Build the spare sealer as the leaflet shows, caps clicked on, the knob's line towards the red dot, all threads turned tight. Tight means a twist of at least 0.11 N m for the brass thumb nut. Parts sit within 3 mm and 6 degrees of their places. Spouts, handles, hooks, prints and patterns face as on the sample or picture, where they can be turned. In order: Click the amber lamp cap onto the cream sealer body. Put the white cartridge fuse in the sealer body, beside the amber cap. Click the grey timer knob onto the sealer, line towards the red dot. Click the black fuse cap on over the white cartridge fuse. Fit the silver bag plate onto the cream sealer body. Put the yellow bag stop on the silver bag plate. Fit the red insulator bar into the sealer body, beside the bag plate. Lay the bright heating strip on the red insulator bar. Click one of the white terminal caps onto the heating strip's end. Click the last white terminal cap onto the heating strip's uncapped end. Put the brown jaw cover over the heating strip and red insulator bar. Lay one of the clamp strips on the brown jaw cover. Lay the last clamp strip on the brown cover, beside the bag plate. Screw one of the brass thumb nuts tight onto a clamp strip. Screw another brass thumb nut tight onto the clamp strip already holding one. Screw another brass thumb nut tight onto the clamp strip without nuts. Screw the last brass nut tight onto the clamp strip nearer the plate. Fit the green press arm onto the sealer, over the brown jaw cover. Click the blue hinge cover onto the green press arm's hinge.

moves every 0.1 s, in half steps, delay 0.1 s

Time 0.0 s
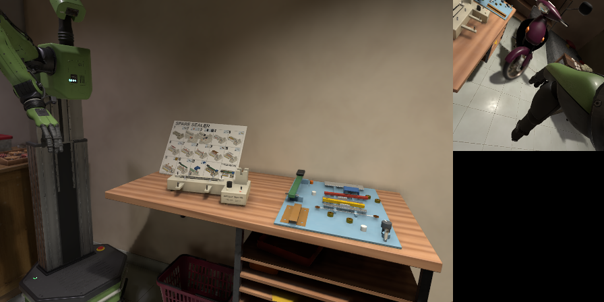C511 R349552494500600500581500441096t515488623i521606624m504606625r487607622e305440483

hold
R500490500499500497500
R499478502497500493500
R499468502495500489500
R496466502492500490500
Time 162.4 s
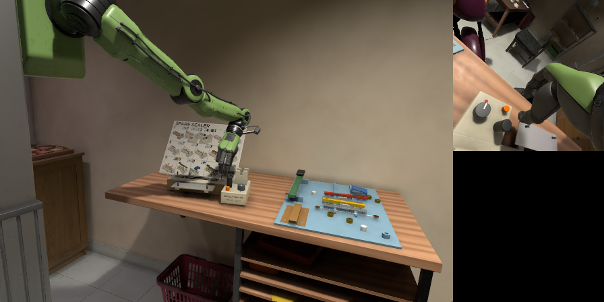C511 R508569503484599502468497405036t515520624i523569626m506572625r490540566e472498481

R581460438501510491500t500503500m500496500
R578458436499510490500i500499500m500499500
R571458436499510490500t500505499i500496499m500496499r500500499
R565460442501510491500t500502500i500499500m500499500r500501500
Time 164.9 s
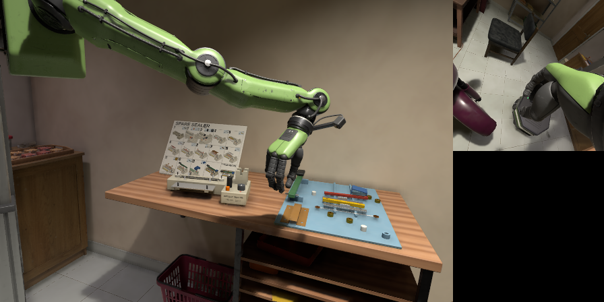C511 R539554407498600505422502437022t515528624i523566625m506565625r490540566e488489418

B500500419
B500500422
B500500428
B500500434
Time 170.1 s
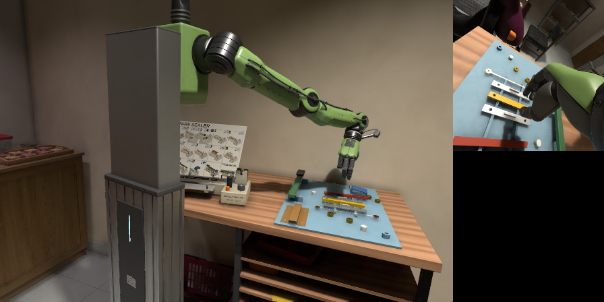C511 R624574509497600505446502416022t515528624i523566625m506565625r490540566e573507503

R500532500e499546497
R500518500e499530497
hold
hold
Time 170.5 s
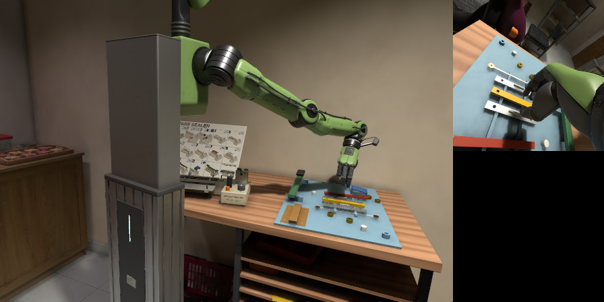C511 R624581509497600504446502416022t515528624i523566625m506565625r490540566e573516503

hold
hold
R498504499
R496516492497494501500
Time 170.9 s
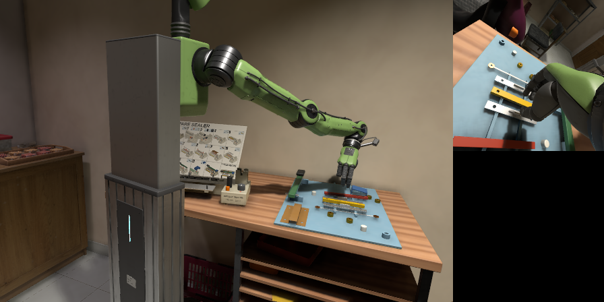C511 R624581509497600504446502416022t515528624i523566625m506565625r490540566e573515503

R491530485497488501500
R484542477494484501500
R482548476496482499500
R483550479495484497500
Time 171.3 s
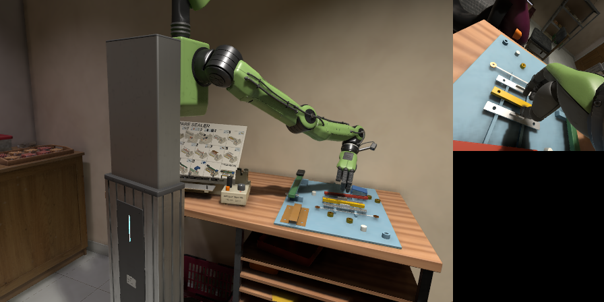C511 R622586506496600502452500412022t515528624i523566625m506565625r490540566e570522500

R487546484497488493500
R491536492499492494500
R497526498
R500514500501500498500
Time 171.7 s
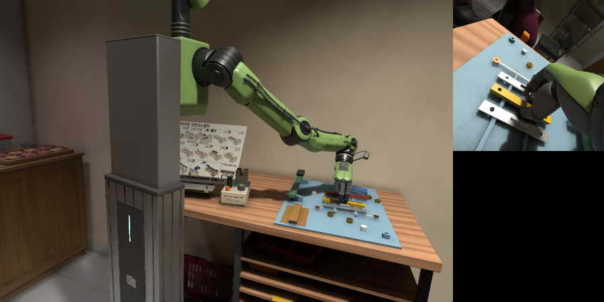C511 R620595502499600500460499408022t515528624i523566625m506565625r490540566e566531495

hold
hold
hold
Rt500504500i500496500m500496500
hold
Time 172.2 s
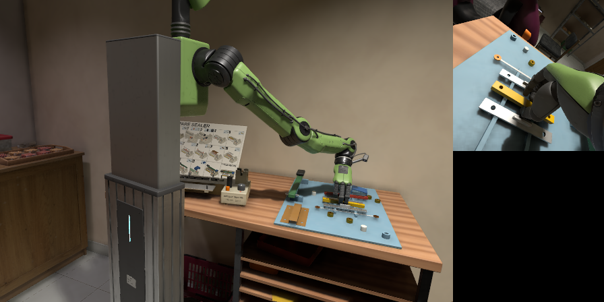C511 R620597502500600500460500408022t515528624i523566625m506565625r490540566e565531495

Rt500504500i500496500m500496500
Rt500504500i500496500m500496500
Rt500501500i500496500m500496500
Rt500499500i500496500m500501500
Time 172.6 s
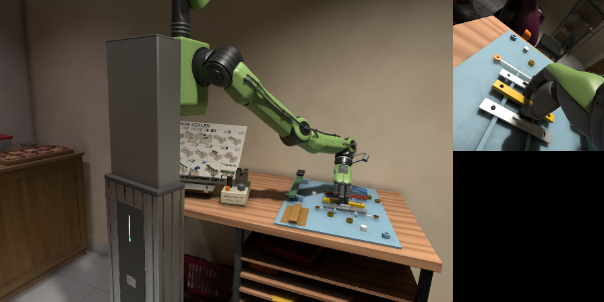C511 R620597502500600500460500408014t515532624i523561625m506561625r490540566e565531495

Rt500504499i500500499m500499499r500500499
Rt501510497i500499499m500497498r500500497
Rt501511497
Rt501508498i499497499r500500497
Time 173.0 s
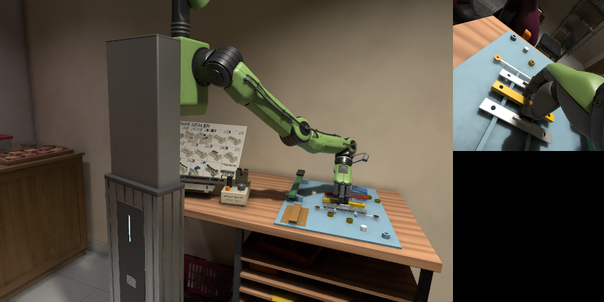C511 R620597502500600500460500408013t515532624i524561625m506560625r490540565e565531495

Ri499496499m500496499r500500497
Rr500500497
Rt500507498r500500497
R501488503501500503500
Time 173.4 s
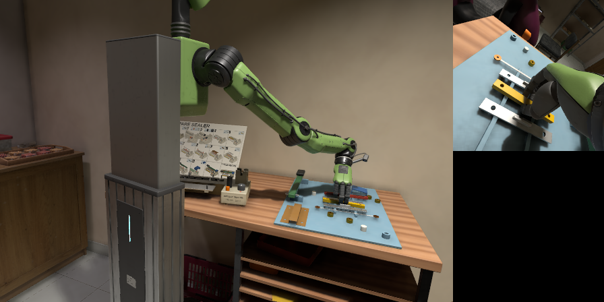C511 R620597502500600500460500408012t516533624i523561625m507560625r490540561e565531495

R502468504501500510500r500501497
R507458519504494508500
R511462545513482499500
R510474569517472492500r500501498
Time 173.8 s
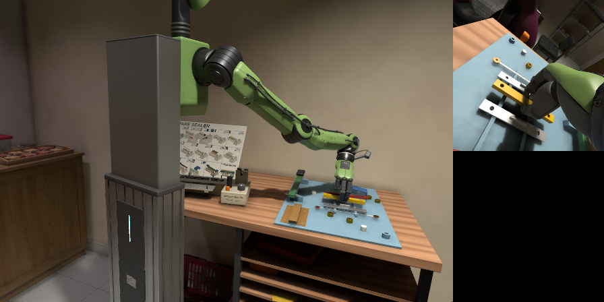C511 R620592504496600501461500408012t515533624i523561625m507560625r490541558e567528496

R505482573518468490500
R498492565517466492500
R492498559516464494500
R489500553516462498500
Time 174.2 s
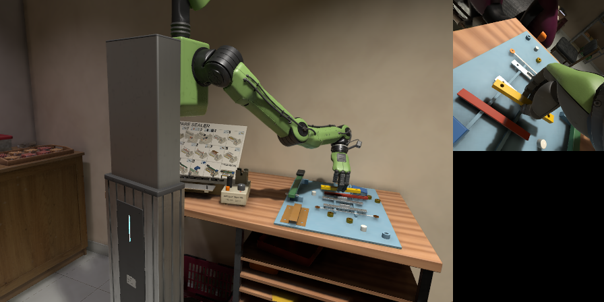C511 R622588518500599513483513402012t515533624i523560625m507560625r490542556e564532498

R487502549514462500500
R486504543511462502500
R485506538511462502500
R481504533508460503500
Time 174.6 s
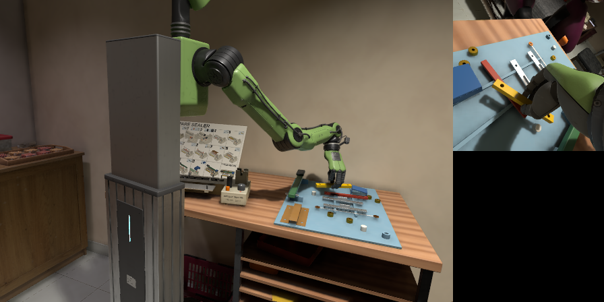C511 R619588528496597522509522403012t515533624i523561625m507560625r490542556e560537498

R479504529508460503500
R479502525506460502500
R479502522506460502500
R475500520503460502500
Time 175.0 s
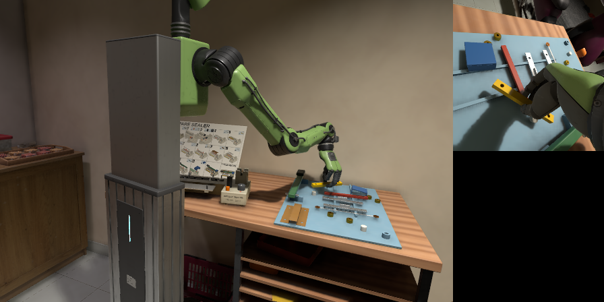C511 R615589534487596525536528411012t515533624i523561625m507560625r490542556e556541496

R473496518503462502500
R472494513503462499500
R472492510504460498500
R468492508502460497500
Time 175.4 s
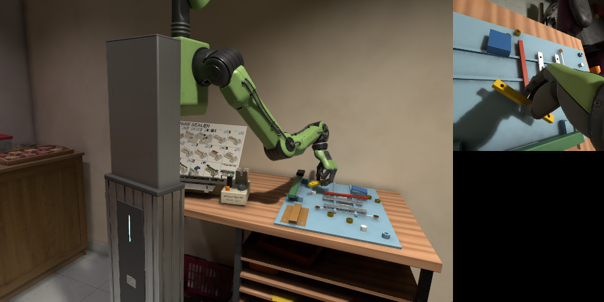C511 R609588538480595522559530425012t515533624i523561625m507560625r490542556e552545493

R465488506502460497500
R462486504501460496500
R458484501501460496500m499495498r500501500
R457484500502462494500
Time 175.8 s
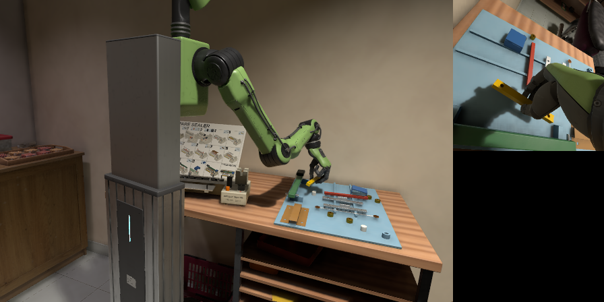C511 R602586538477596517579528446012t515533624i523561625m507560625r490542556e547550488

R455484499502462494500
R452484500503460492500
R450484500503460492500
R450486500503462492500
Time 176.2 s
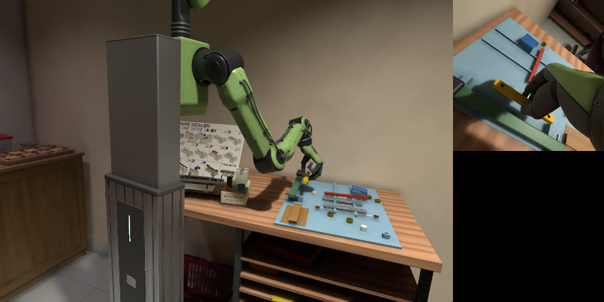C511 R593583538478597511592524470012t515533624i523561625m506560625r490543556e541554481

R450486503503462492500
R452488504503460492500
R451488506503460492500
R450486508503462492500
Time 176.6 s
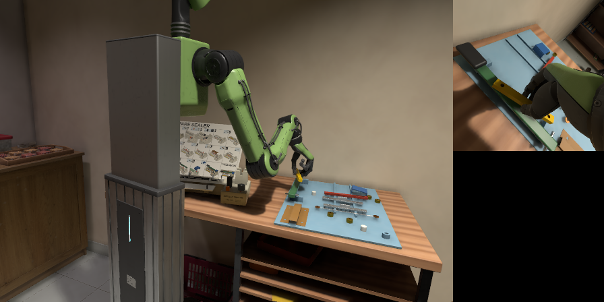C511 R583580538482598507598518498012t515533624i523561625m506560625r490543556e534558475

R451484509503462492500
R453482510501460491500
R453480510501460491500
R451474509501462491500
